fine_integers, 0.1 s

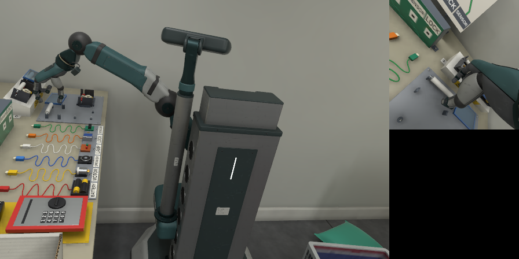R 151 613 833, 13 -5 -99, -2 100 -5, 31, tips 15 14 125, 15 75 126, 6 44 74. Base. Camera -988 365 1290, 88 -23 -41, -18 -97 16
15078,61315,83285,-407,30101,-746,3068,1541,1386,12469,1515,7541,12558,597,4368,7396,0,0,0

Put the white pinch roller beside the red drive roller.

15101,61352,83064,-377,30074,-760,1838,1543,2271,12470,1511,6742,12562,580,4393,7344,4,0,0
